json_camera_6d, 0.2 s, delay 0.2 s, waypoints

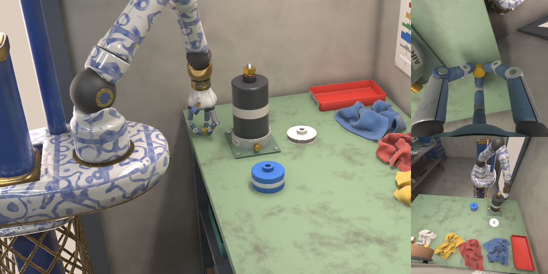R -2 -23 1881, 7 87 49, -73 -30 62, 16, tips 0 -17 145, 14 7 146, -14 7 145. Base. Camera 926, -7 -87 -49
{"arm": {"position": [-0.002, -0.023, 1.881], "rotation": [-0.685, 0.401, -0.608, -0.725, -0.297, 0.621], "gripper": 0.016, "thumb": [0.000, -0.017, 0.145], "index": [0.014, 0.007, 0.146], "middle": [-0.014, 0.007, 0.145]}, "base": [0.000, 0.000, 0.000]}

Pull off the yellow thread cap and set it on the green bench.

{"arm": {"position": [-0.002, -0.019, 1.884], "rotation": [-0.684, 0.406, -0.606, -0.726, -0.297, 0.621], "gripper": 0.003, "thumb": [0.000, -0.018, 0.145], "index": [0.015, 0.007, 0.146], "middle": [-0.015, 0.007, 0.145]}, "base": [0.000, 0.001, 0.000]}
